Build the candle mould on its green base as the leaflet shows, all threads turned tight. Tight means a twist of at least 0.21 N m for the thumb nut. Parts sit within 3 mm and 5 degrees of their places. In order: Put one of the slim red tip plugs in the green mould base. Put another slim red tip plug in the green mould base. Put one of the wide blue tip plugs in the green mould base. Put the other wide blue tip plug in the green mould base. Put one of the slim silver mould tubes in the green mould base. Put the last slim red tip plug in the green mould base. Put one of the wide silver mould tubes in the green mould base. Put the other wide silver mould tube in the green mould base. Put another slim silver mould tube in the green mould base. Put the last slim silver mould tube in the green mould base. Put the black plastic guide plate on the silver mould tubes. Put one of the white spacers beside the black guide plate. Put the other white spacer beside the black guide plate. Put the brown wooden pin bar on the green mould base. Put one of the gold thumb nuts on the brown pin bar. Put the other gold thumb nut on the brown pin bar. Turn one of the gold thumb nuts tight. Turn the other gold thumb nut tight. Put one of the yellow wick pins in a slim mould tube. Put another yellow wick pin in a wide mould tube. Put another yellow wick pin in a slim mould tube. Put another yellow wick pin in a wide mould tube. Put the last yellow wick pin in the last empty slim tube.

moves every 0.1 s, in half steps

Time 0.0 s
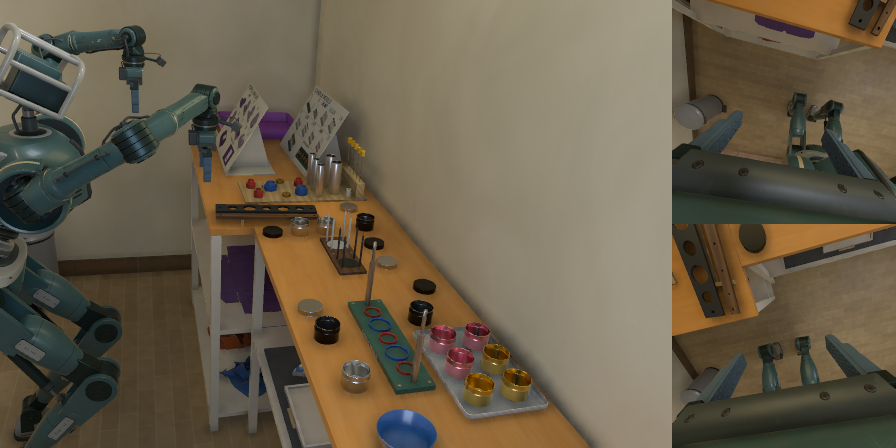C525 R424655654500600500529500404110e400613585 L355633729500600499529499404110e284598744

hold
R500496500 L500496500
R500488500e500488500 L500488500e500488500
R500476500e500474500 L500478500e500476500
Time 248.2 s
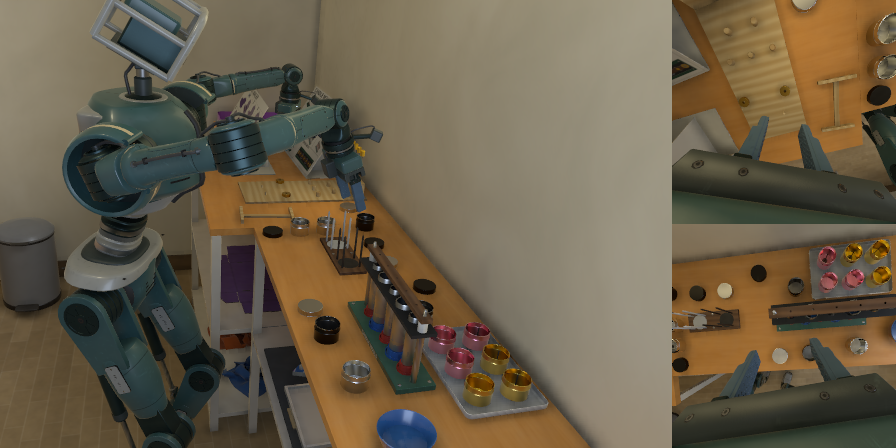C525 R526631568531594514542500409070e471582495 L476654749500600500478500403042e409612716

hold
hold
hold
hold
hold
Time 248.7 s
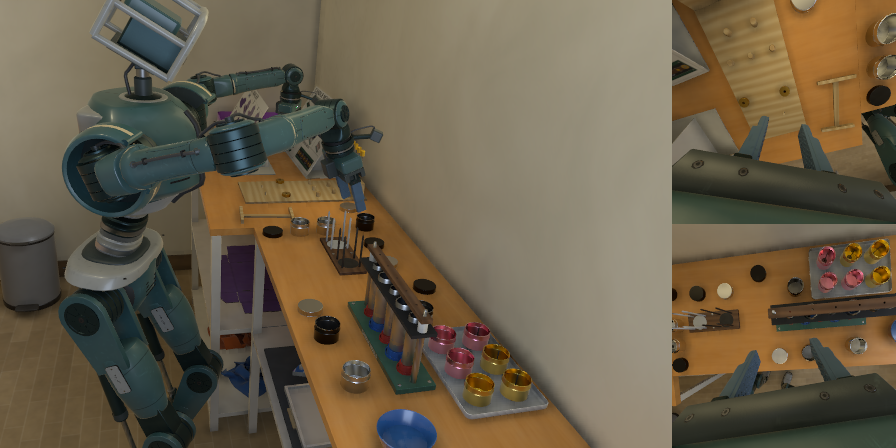C525 R526631568531594514541500409070e471582495 L476654749500600500478500403042e410612716

L502526499
L502554499
L502576499
L504590499
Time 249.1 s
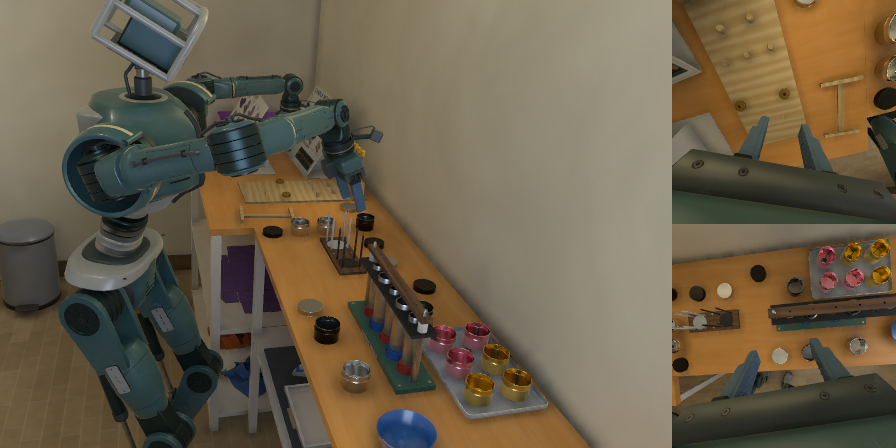C525 R526631568531594514541500409070e471582495 L477664749500600500478500403042e409612716

L506596498
L506596498
L504596499
L504592499500502500500
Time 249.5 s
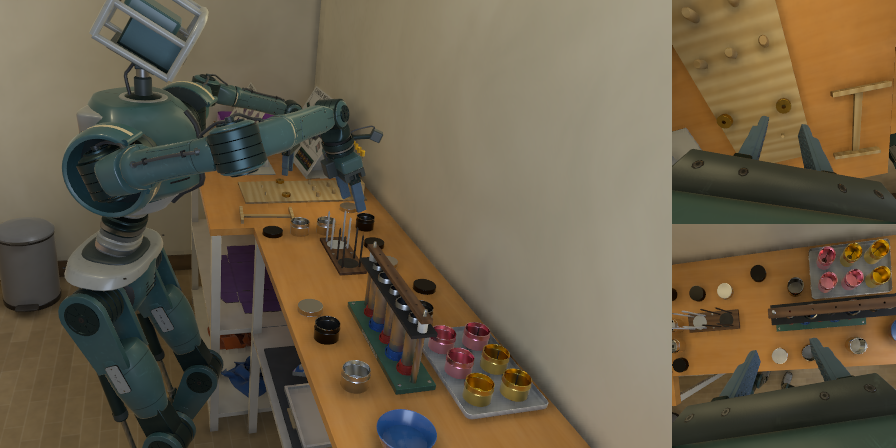C525 R526631568531594514541500409070e471582495 L478686749500600500478500402042e413612716

L504578499
L502560499
L500530500
hold
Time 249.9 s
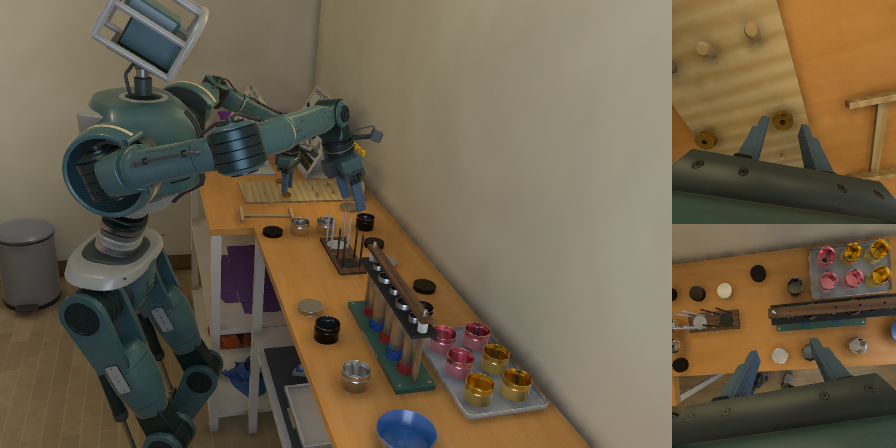C525 R526631568531594514541500409070e471582495 L478699748500600500477500403042e419612716

L500500500
hold
L500504500
L498522501497500499500
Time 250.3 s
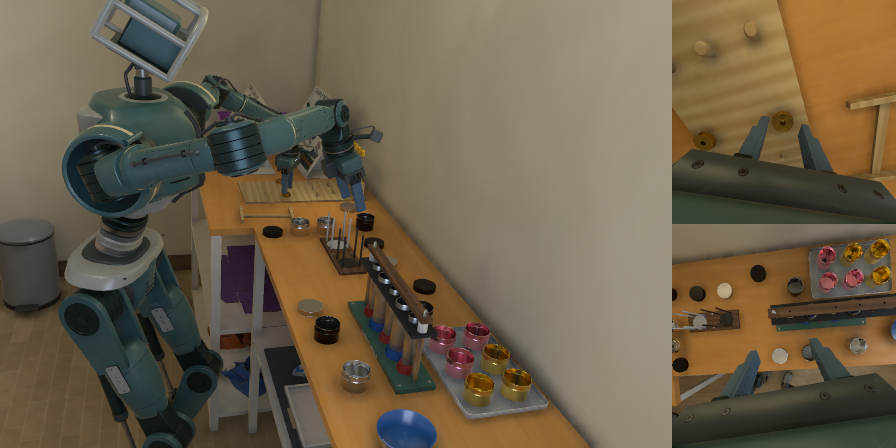C525 R526631568531594514541500409070e471582495 L478700748500600500477500403042e419612716

L499540503
L499530503
hold
hold
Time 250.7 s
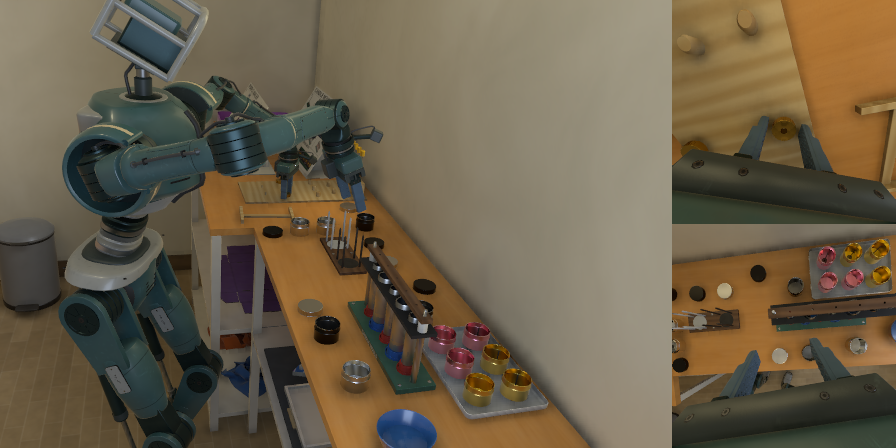C525 R526631568531594514541500409070e471582495 L478705749500600499477500403042e422612716

L500498500500500500460
L500500500500500500460
L500500500500500500461
L500500500
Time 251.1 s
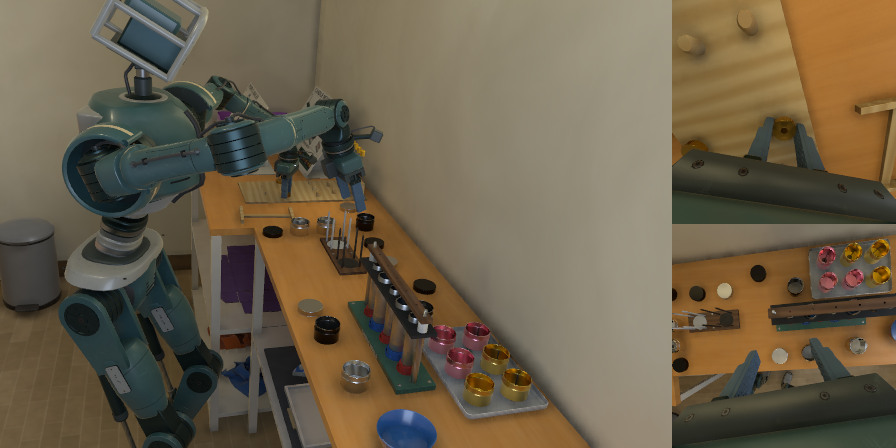C525 R526631568531594514541500409070e471582495 L478705749500600499477500403029e422612716

R501500496500502500472 L500496500
R501506470501510504500 L500468500
R501514439500518506500 L502436499e464500499
R500522411501526508500 L500410500e458504501
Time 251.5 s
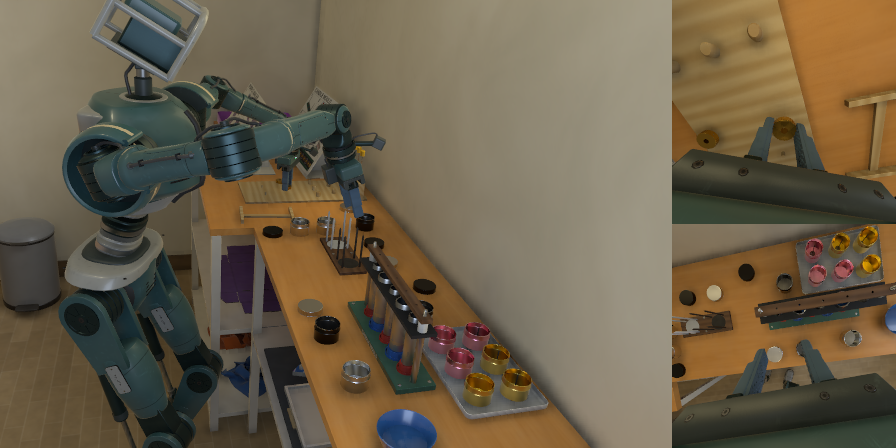C525 R526633558530595511532501405043e469583491 L478695749500600499477499403029e418612716

R502524396501532510500 L500396500500502500500e462504500
R502524392502532512500 L500390500
R502526390502532512500 L502388499501502502500
R504526389502534512500 L506392485501502502500
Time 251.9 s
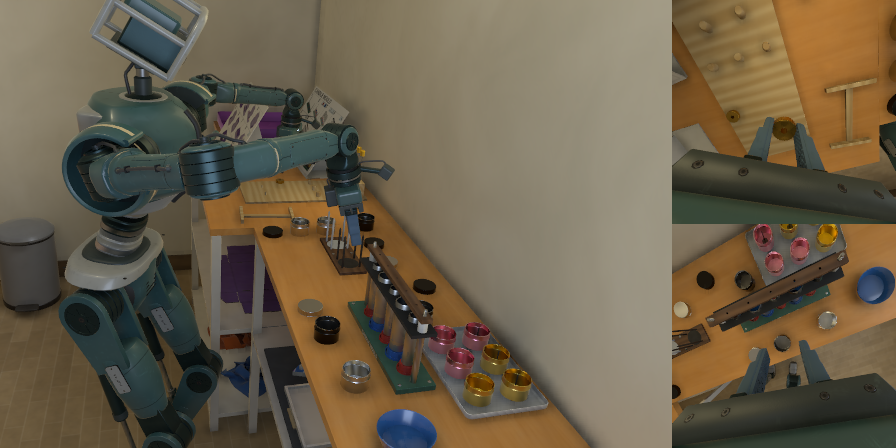C525 R527639534523597506507505400042e463586478 L478671748500600500476500403029e411612716

R504526389500536513500 L512400467500504500500
R502524392499534511500e470510466 L522430438500504500500
R500524392501532510500 L530460412
R502524392501534510500 L534482398500504500500
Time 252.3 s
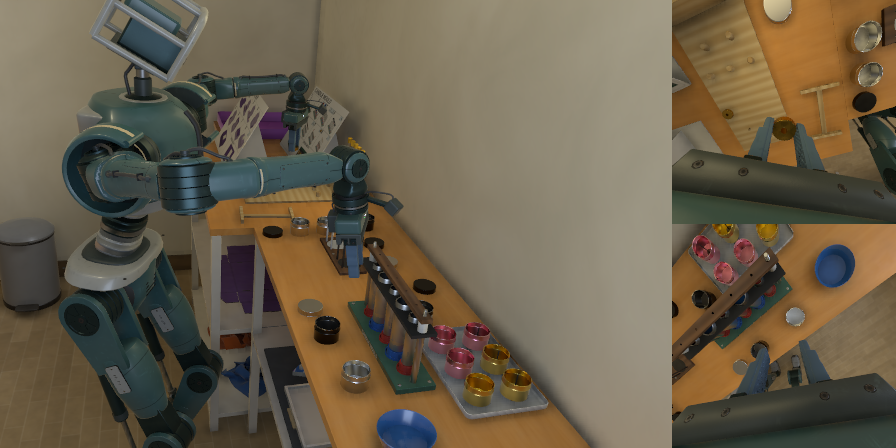C525 R528644510516599502481505402042e456590470 L483657733500600500473500404029e410612716

R502526390500534513500 L535492394
R500524392500534513500 L535498394498502501500
R500524392500534513500 L536498391498502501500
R503524394501532510500 L536496393498504501500
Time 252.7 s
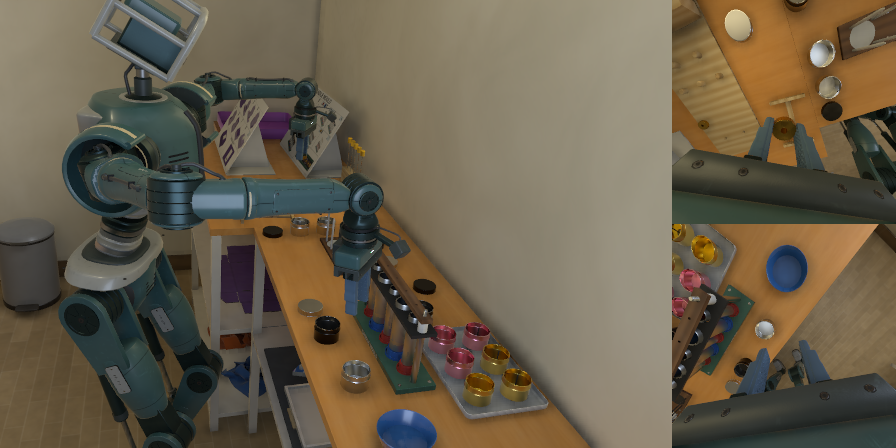C525 R528650486506600500455503411042e453594465 L491656709500600500471500404029e416611716

R501524394501532510500e499510496 L535498394
R500520410499528509500 L533498396500502500500
R500514430498522507500 L535496396499502498500
R500508462499512504500 L535496396497504499500
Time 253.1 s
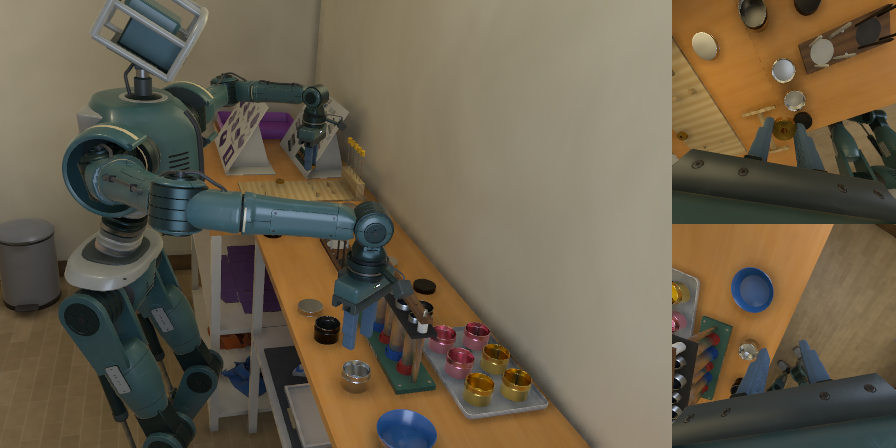C525 R528654468500600500439500421042e453597465 L499656686500600500469500405029e428610715

L535496394
Re500500500 L533496396500502500500e581486478
L533496396
L535494396500502500500
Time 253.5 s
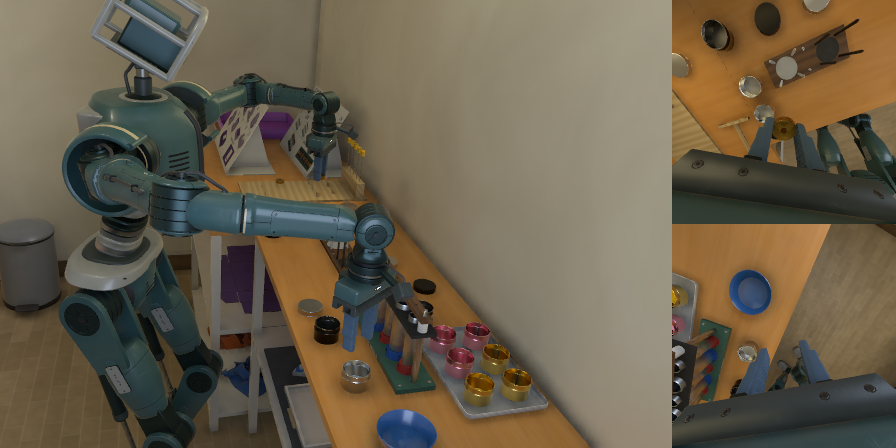C525 R529654468500600500439500421042e454597465 L507655662500600500468500405029e446608710

L535498394500504500500
L536498393
R500500500 L536496393499502498500e582490441
L535496394499504498500e577486434
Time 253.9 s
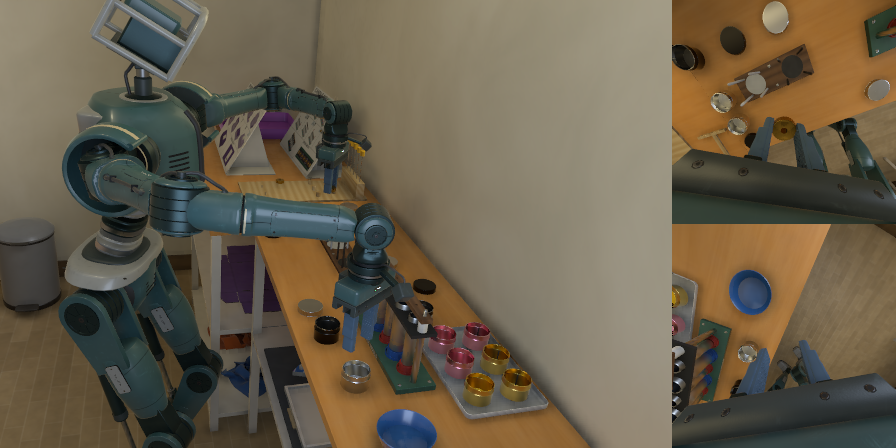C525 R529654468500600500439500421042e454597465 L515654639500600500465500406029e466606699

L535496394e572488430
L535496396500502500500e567490423
L535496396
L535496396499504498500
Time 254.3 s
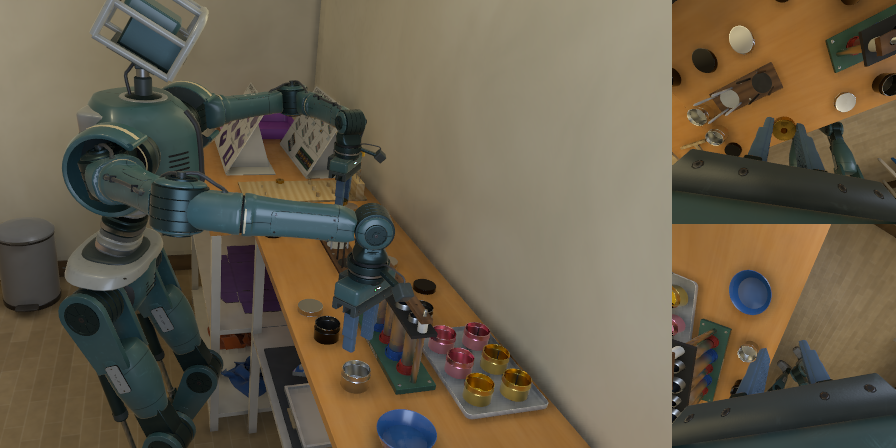C525 R529654468500600500439500421042e454597465 L523654615499600501464500407029e482603681

L535496394
L535496396
L534496398499502498500e533490401
L529496410
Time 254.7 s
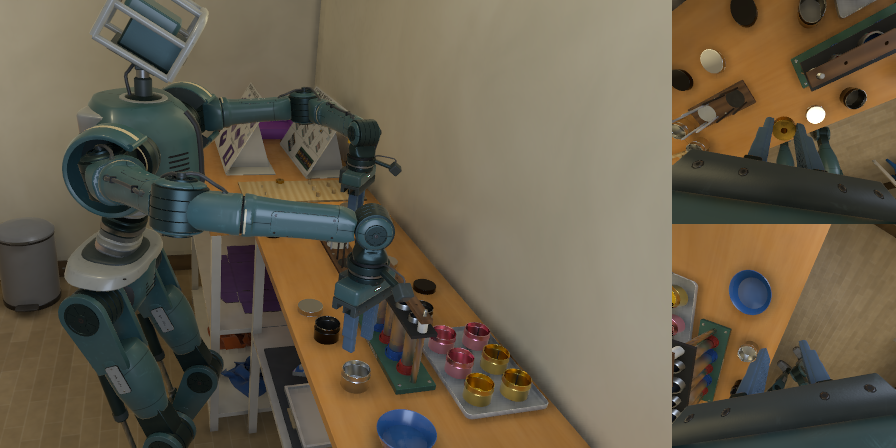C525 R529654468500600500439500421042e454597465 L530653592500600501462500408029e492602659

L524496431500502500500
L515498461498502501500
hold
hold
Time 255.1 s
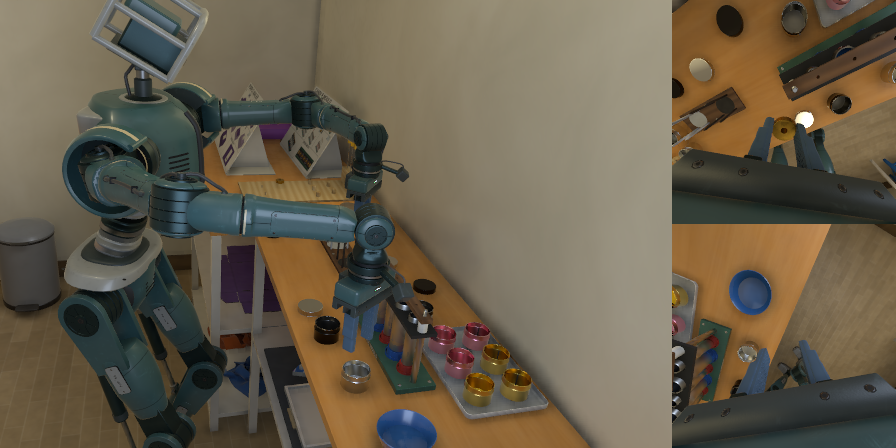C525 R529654468500600500439500421042e454598465 L533653585500600500461500408029e494602649

hold
B500500501
B497503510
B491509527
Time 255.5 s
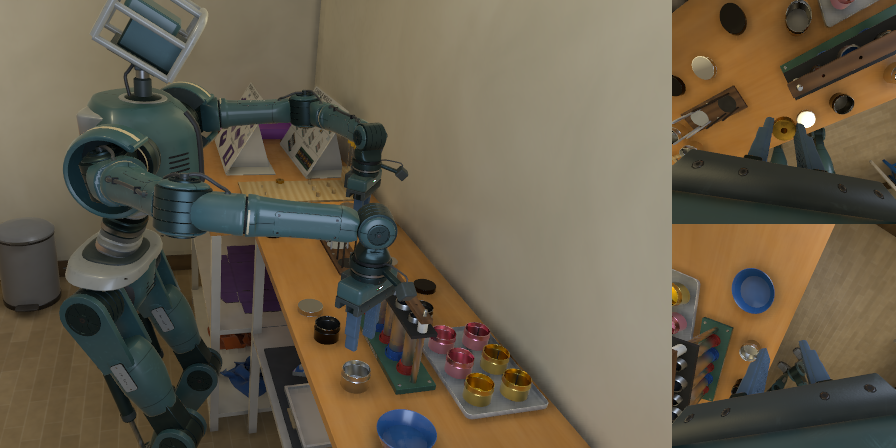C525 R531654471500600500440500420042e455598466 L532653588500600500463500407029e493602650

B484514544
B480517555
B479518558
B481516553
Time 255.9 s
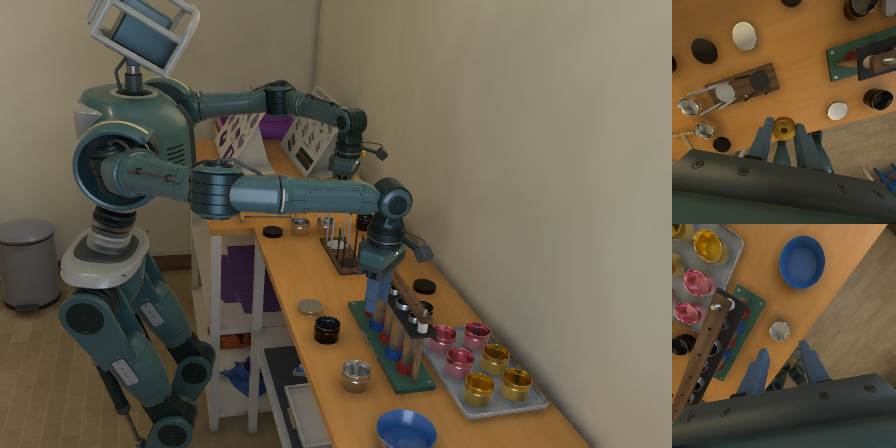C525 R539654503500600500455500411042e465598484 L521653619500600500479499402029e473602672

B486512541
B492507524
B497504511
B497506515
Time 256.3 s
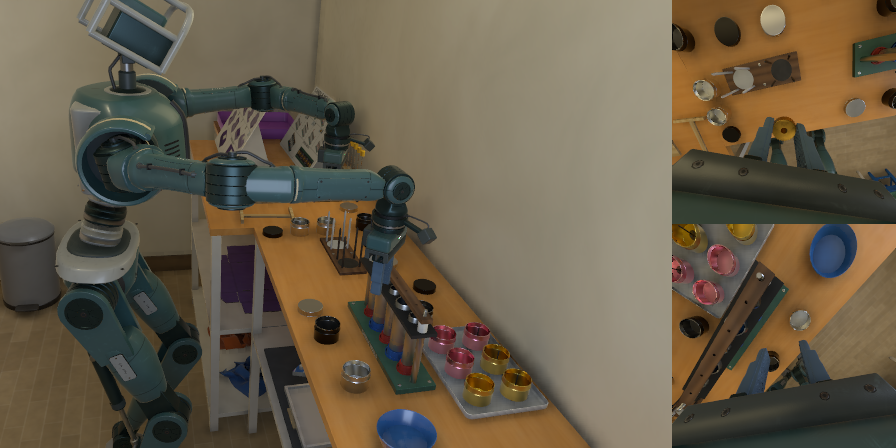C525 R541654516500600500461500408042e469598495 L515653631500600500486500401029e461602683

B493512532
B489519549
B487523557
B487523557
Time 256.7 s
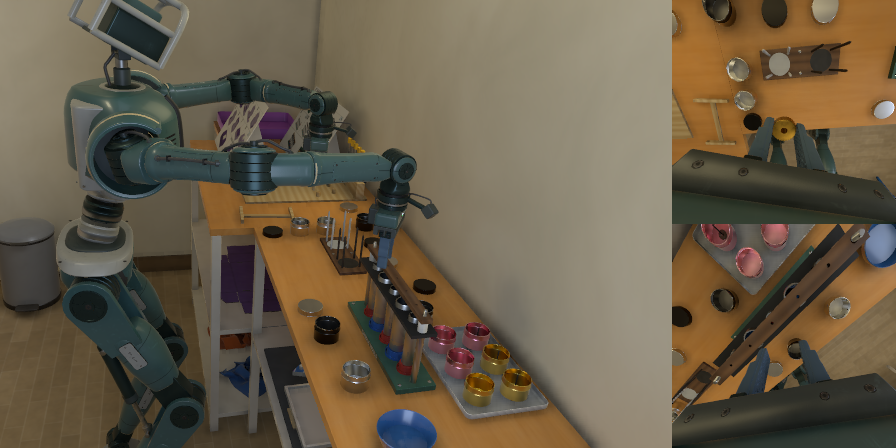C525 R545654549500600500475500403042e476598513 L502653658500600499501499400029e444602698

B488520550
B491515537
B496507519
B499504511
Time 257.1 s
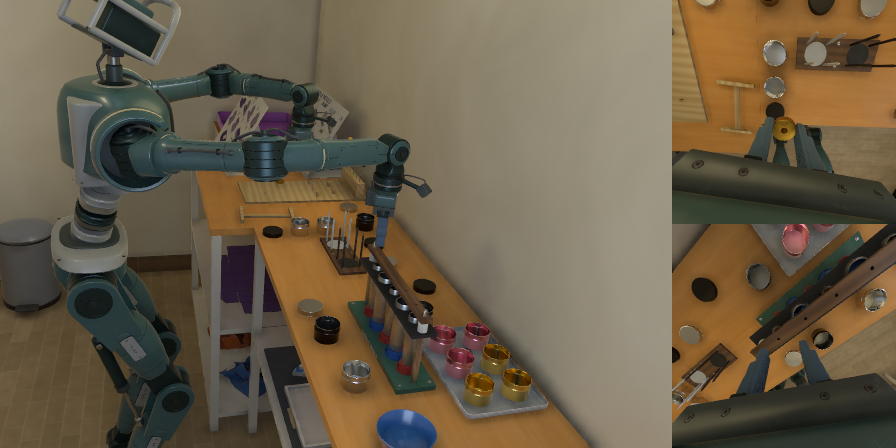C525 R544653569500600499485499401042e480598530 L491653674500600499511499401029e426602710

B499509520
B497517538
B495523552
L497498505 B494526558
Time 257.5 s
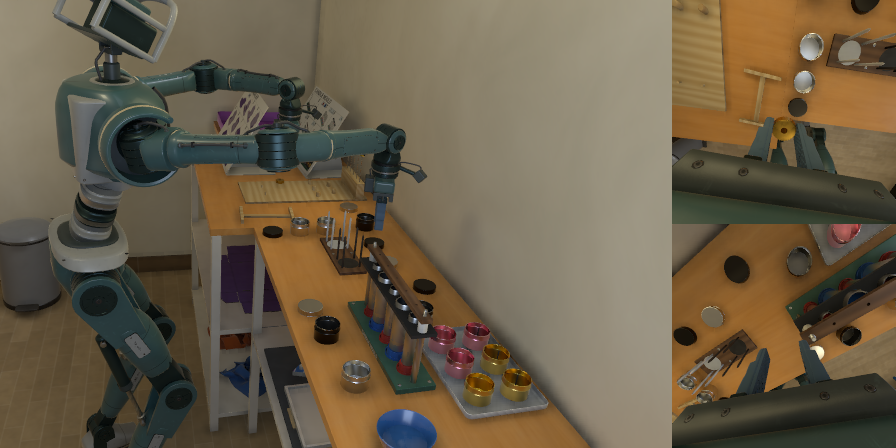C525 R543654597500600500497500400042e484598547 L477653694500600500523500403029e411602720

B494526555
B496521546
B498513530
B499506513
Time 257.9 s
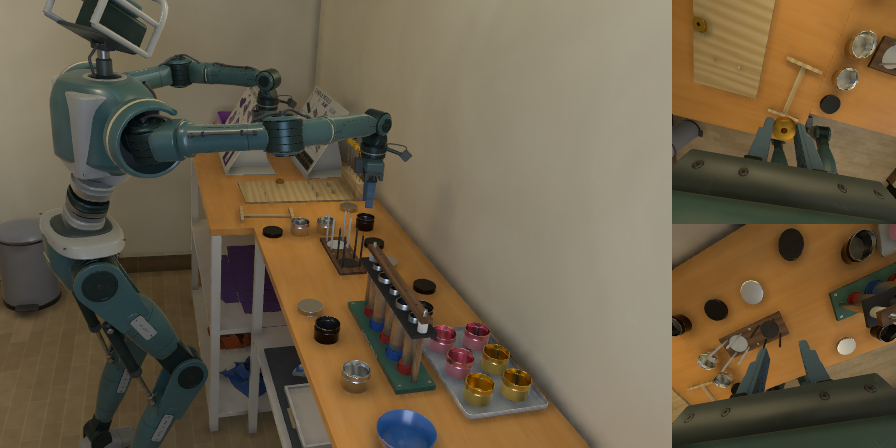C525 R538654624500600499509499400042e485598570 L461652713500600499535499406029e390602732

B500505512
B502512527
B503520545
B503526556
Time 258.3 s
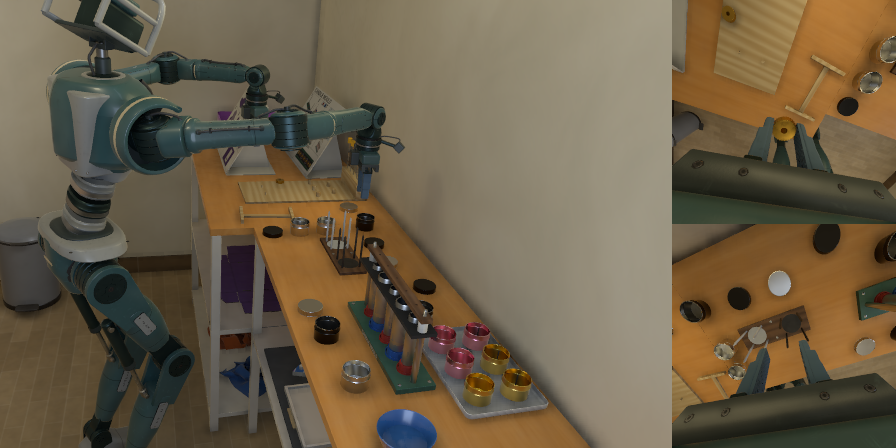C525 R534654647500600500519500402042e486598584 L448653727500600500544500410029e378602738

B503527558
B503524553
B503518540
B502510522
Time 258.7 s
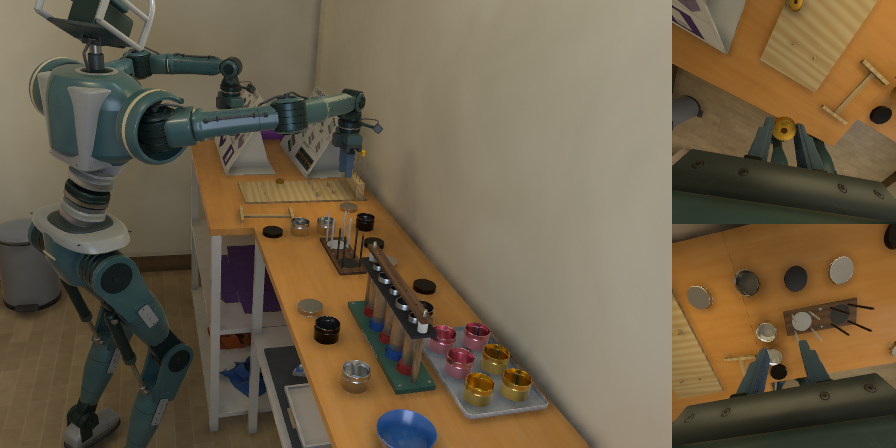C525 R523654679500600499533499406042e485598613 L426653747500600499556499417029e353602747

B501504510
B503506517
B507514535
R496498508500500500500 B510521551
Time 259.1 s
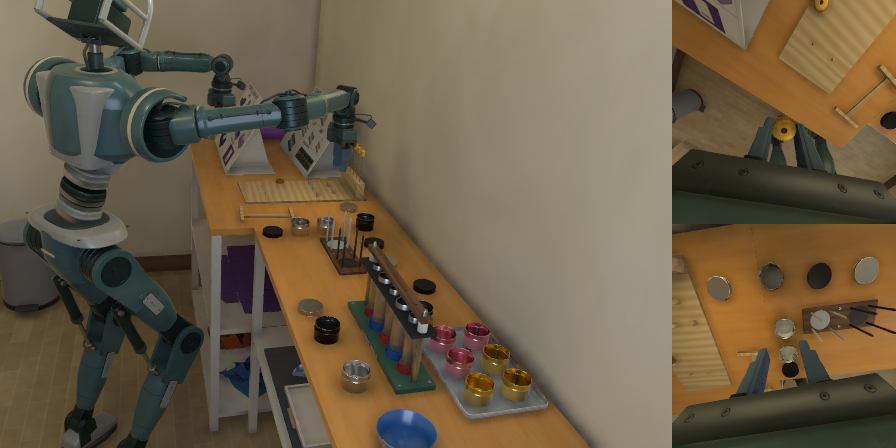C525 R517654696500600500540500409042e484598625 L416652755500600500563500422029e344602750

B512524558
B512524557
B510520547
B506513533
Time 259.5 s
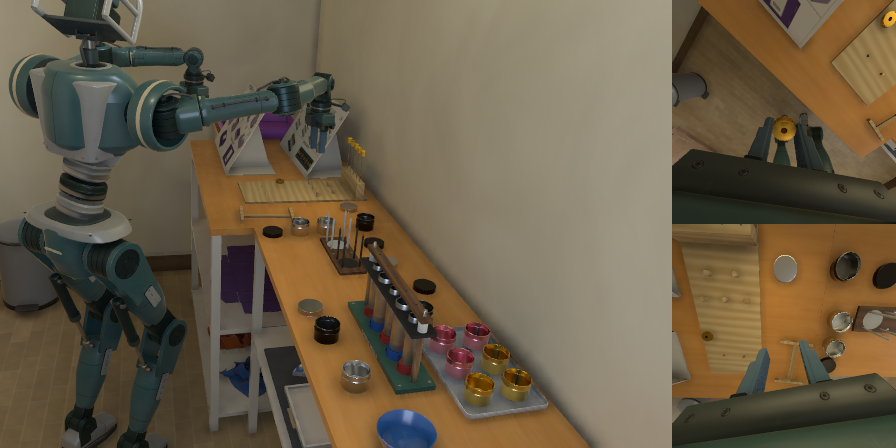C525 R499654731500600500554500416042e478598657 L390653774500600499574499433029e319602757

B503506515
B503504511
B508507524
B513513542
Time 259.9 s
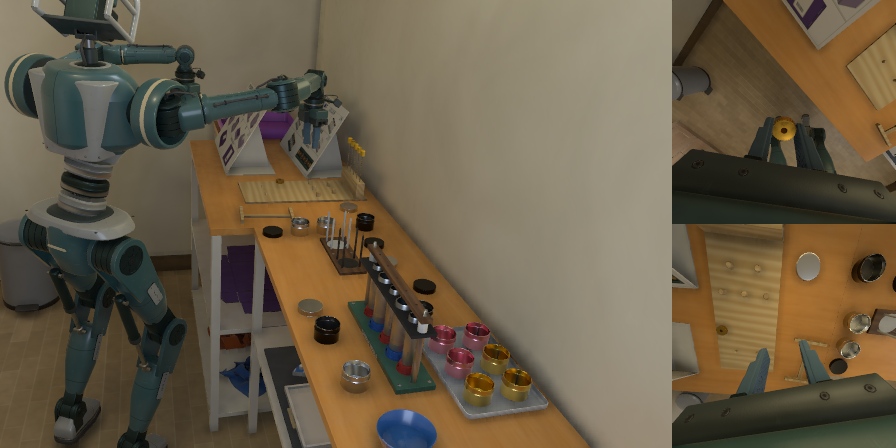C525 R493654743500600500560501420042e475598668 L381652779500600500578500438029e311602758

B517518554
B519521559
B518519554
B514514543
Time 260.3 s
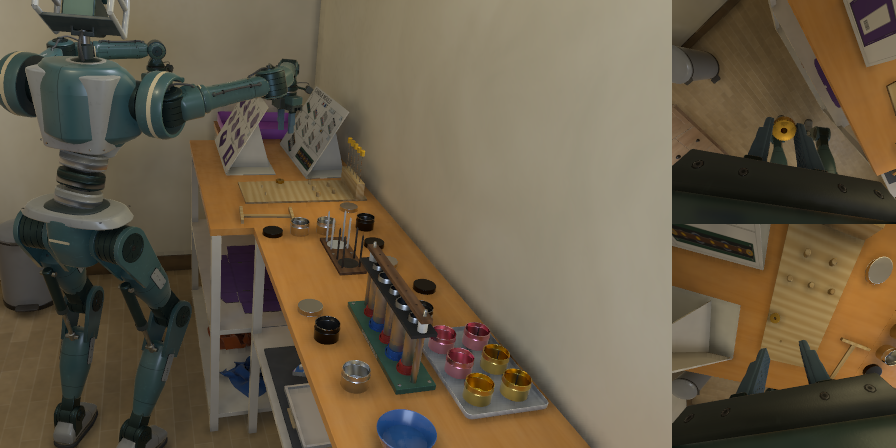C525 R468654778500600500573500431042e465598700 L352653794501600499588499452029e287602760

B508508525
hold
hold
hold
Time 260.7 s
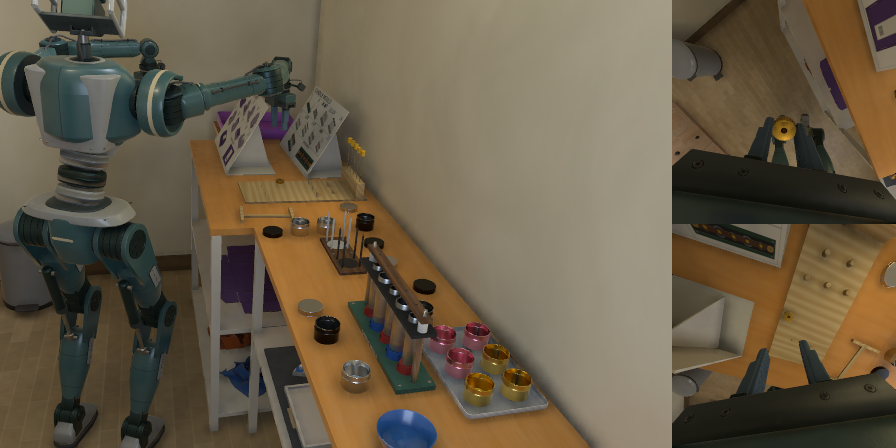C525 R465654782500600500574500433042e461598707 L348652795500600500589500455029e281602760

hold
hold
hold
hold
R502524499
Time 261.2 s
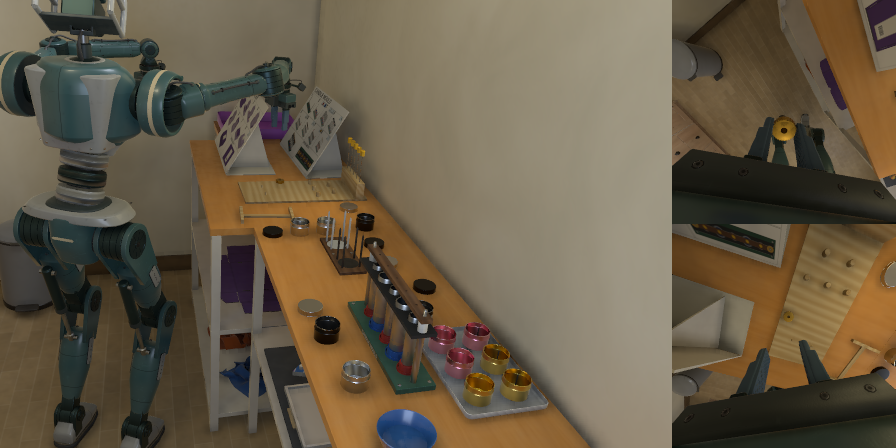C525 R465654782500600500574500433042e462598707 L348652795500600500589500455029e281602760

R503552497
R505578496
R507590496
R506596494
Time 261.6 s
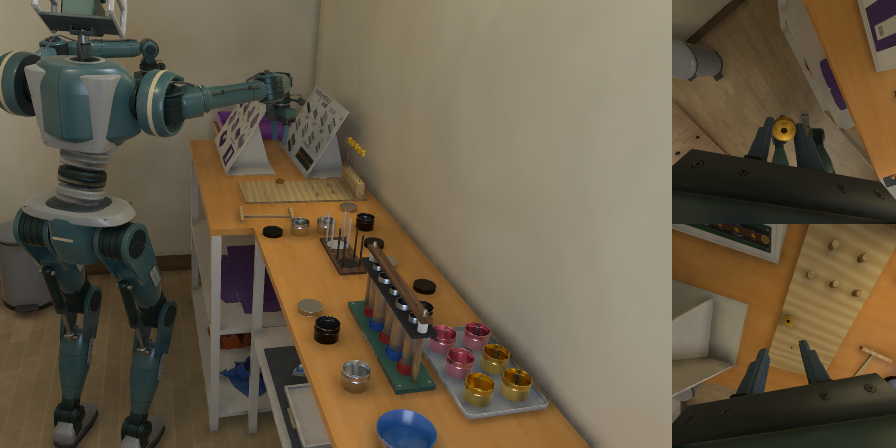C525 R466669782500600500574500433042e462604707 L348652795500600500589500455029e281602760

R504596494
R504596494500502500500
R505592496
R505578496
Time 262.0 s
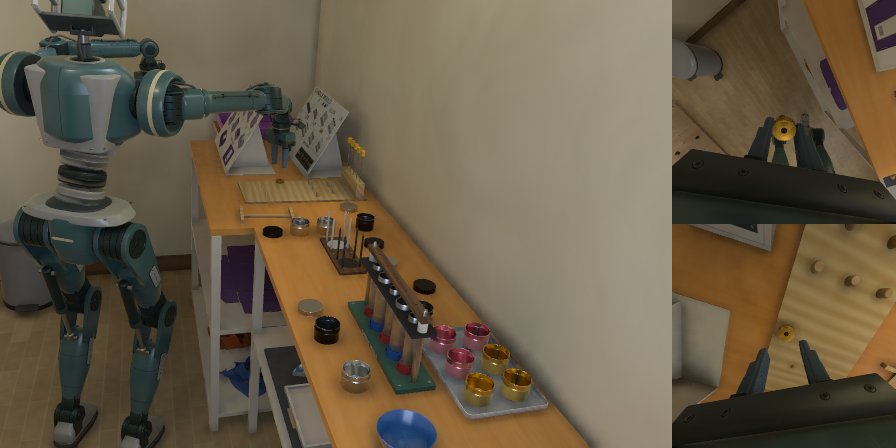C525 R467691781500600500573500432042e461614709 L348652795500600500589500455029e281602760

R503560497
R502532499
hold
hold
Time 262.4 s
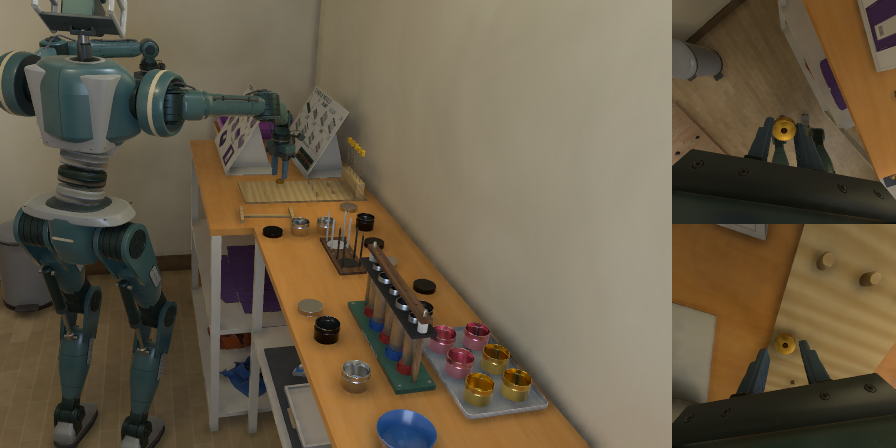C525 R467699780500600500573500432042e460618710 L348652795500600500589500455029e281602760

hold
hold
R503524497
R505542496
R502532499
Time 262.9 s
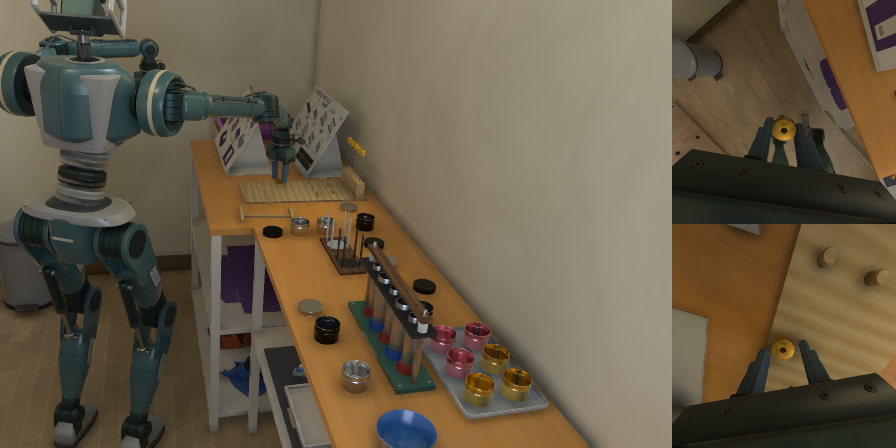C525 R468704780500600500573500432042e459620711 L348652795500600500589500455029e281602760

hold
hold
R500498500499500498460
R502500499500500500460
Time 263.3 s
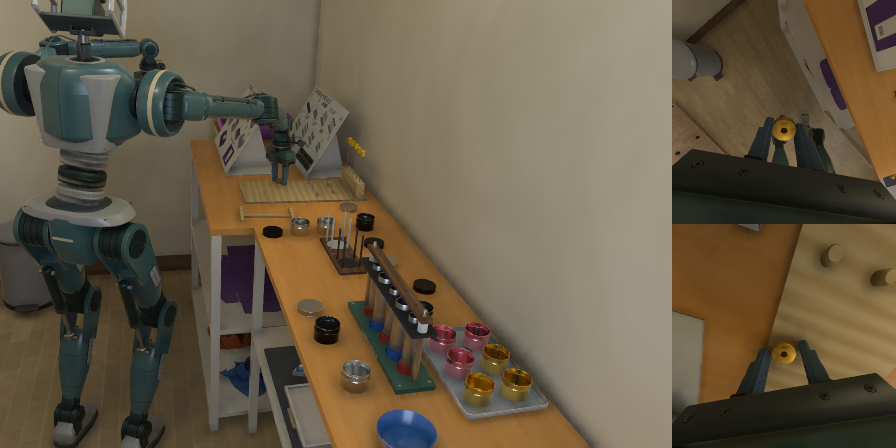C525 R468705780500600500573500432037e459621711 L348652795500600500589500455029e281602760

R500500500500500500462e499492503
hold
R500496500
R500472500
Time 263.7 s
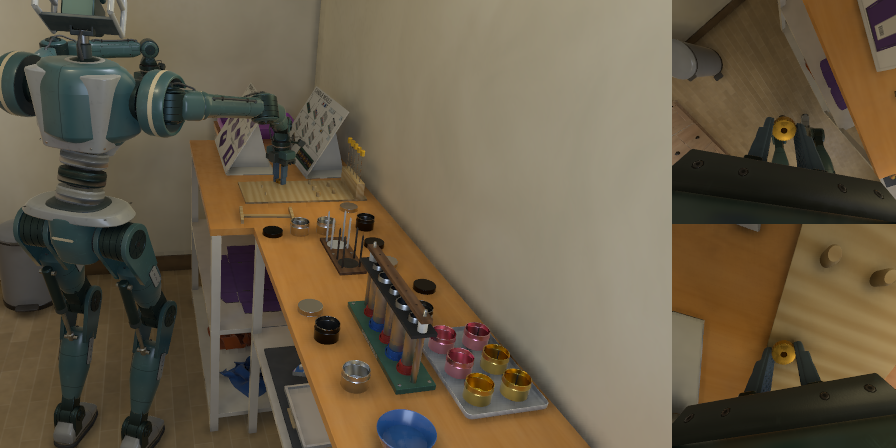C525 R468705780500600500573500432029e459620712 L348652795500600500589500455029e281602760

R500442500500498500500
R501414502500492500500
R499398503500486500500
R494396502500482500500
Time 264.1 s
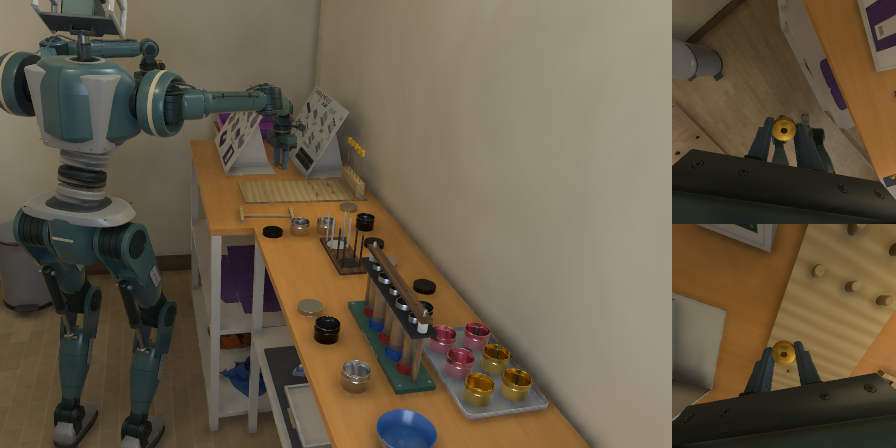C525 R468687780501600500577500437029e462612708 L348652795500600500589500455029e281602760

R487398504498480501500
R463410516499478503500
R439424526501476502500
R422444532500476500500
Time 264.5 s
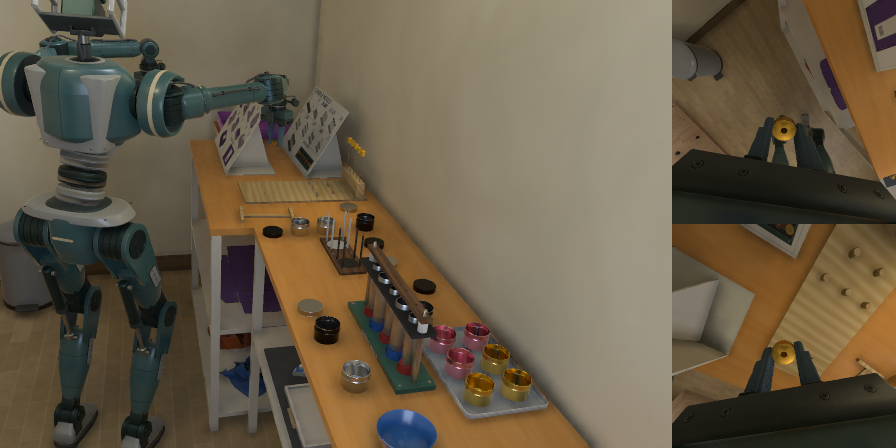C525 R460667783500600500587500451029e462603708 L348652795500600500589500455029e281602760

R411460536500478500500e468472536
R405466538500480500500e461476542
R405466538500480500500
R407468537500480500500
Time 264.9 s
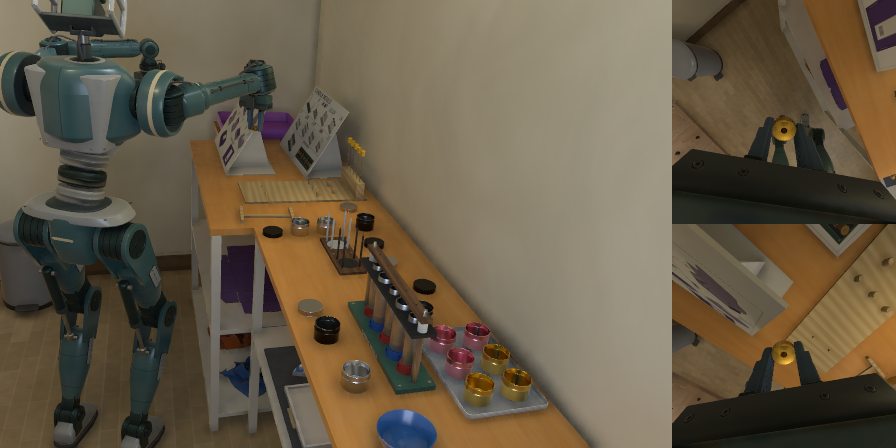C525 R440659791500600500594500466029e454599717 L348653795500600500589500455029e281602760

R409468536500480500500
R422474532501484502500
R439478524501488502500
R468490513500492500500
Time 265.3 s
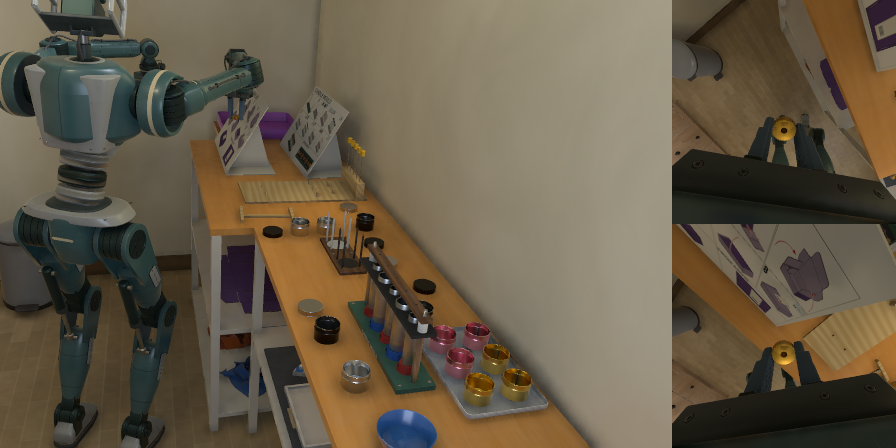C525 R422653797500600500598500478029e443597725 L348652795500600500589500455029e281602760

R491496503
hold
hold
R500500500
hold
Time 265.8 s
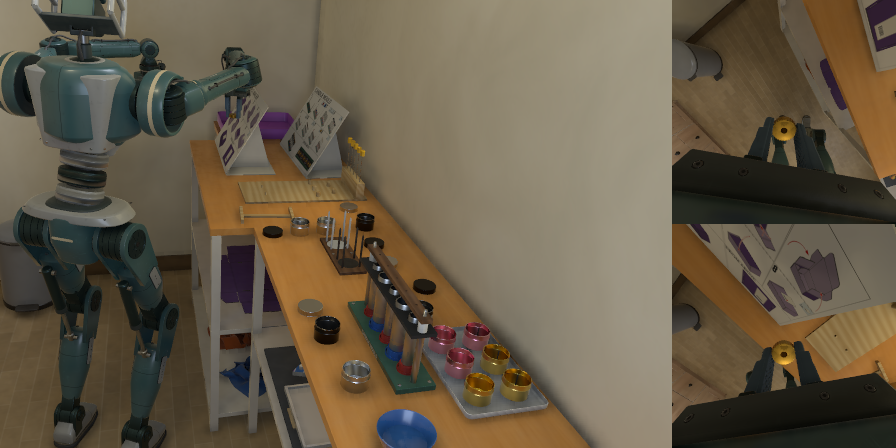C525 R421652798500600500598500479029e443596726 L348652795500600500589500455029e281602760

B497498495
B491491482
B482483465
B474478451
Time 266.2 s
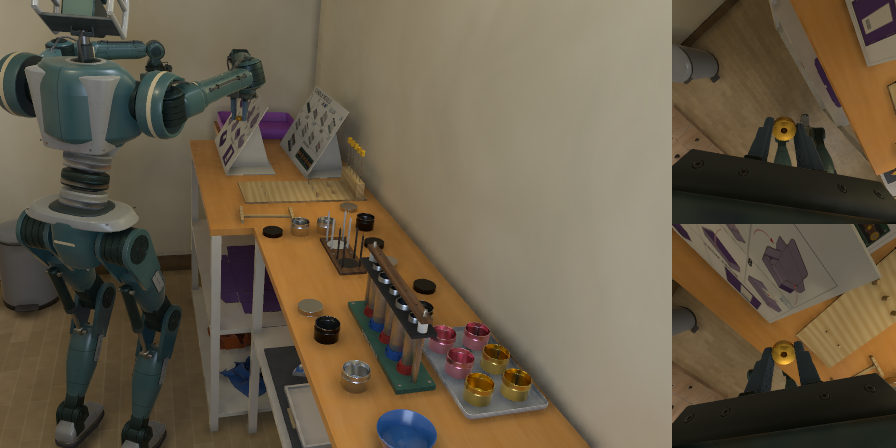C525 R431653789500600500597500474029e449596716 L358653790501600499587499450029e290602759

B471475446
B473476449
B479482459
B488490476
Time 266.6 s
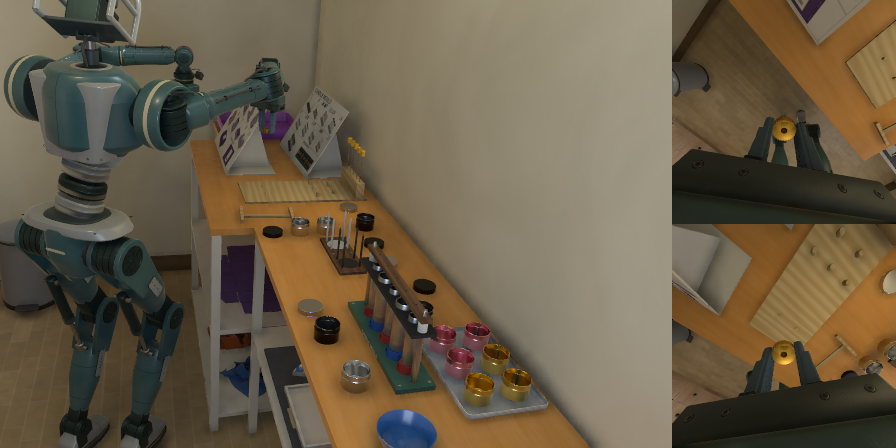C525 R458652759500600500591501460029e464597685 L385652772500600500578500437029e313602752

B496495490
B497493489
B492486476
B486478462
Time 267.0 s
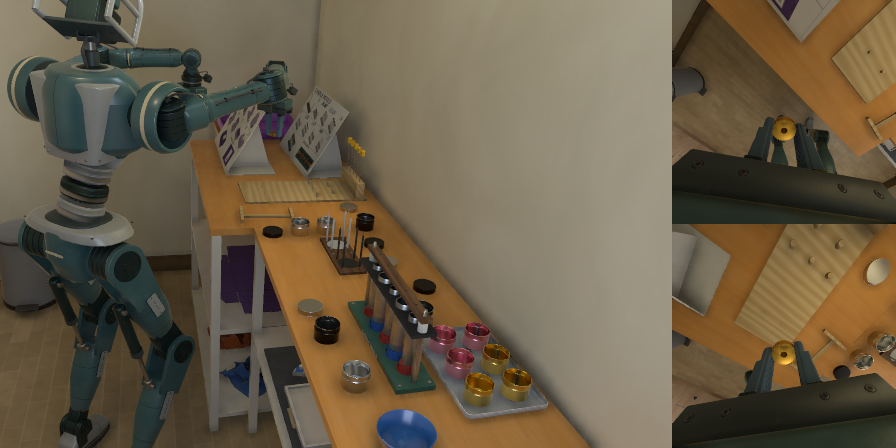C525 R465653751500600499589499455029e468596675 L394653767501600499575499433029e321602750

B483473454
B483471452
B484474457
B487479465
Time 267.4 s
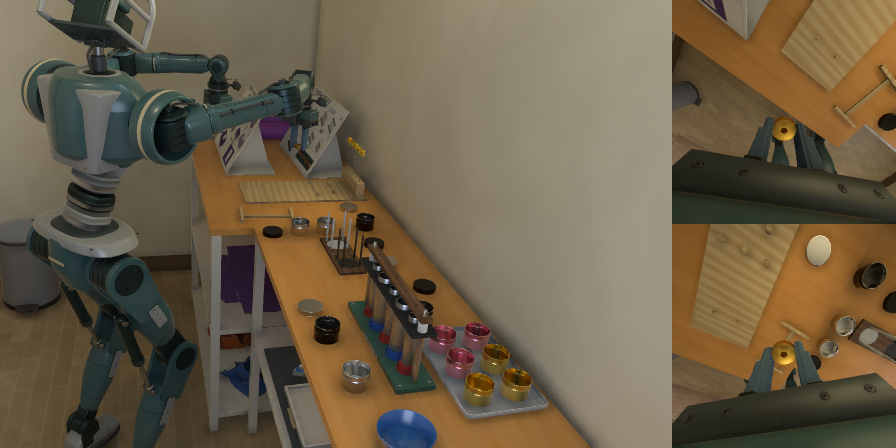C525 R488652721500600500582500443029e479597647 L419652747500600500564500424029e344602741

B492486476
B497494489
B499496492
B498490484
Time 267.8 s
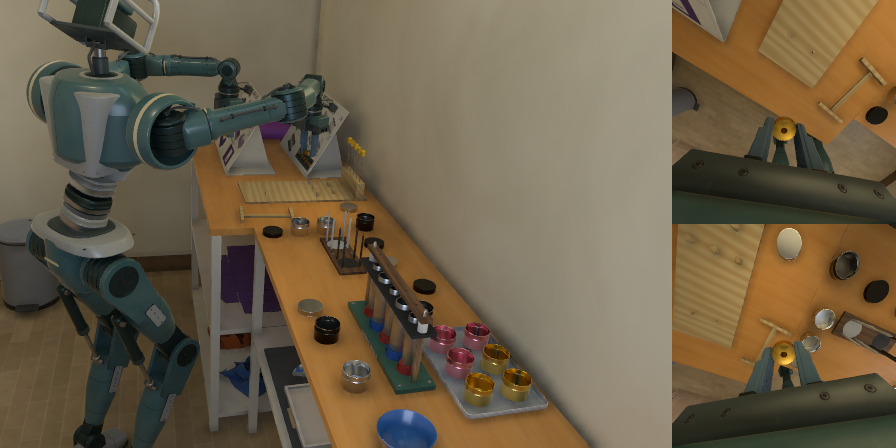C525 R494652711500600500579500439029e483597636 L427653740500600500560500420029e353602738

B495481471
B493474461
B492470456
B492470457
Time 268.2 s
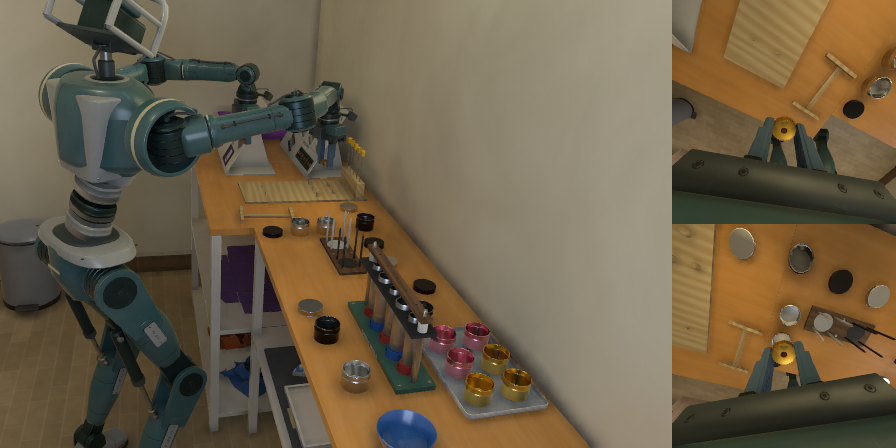C525 R510652687500600500572500430029e490596615 L447652723500600500551500414029e372602729

B492473461
B494479468
B496486478
B499494490
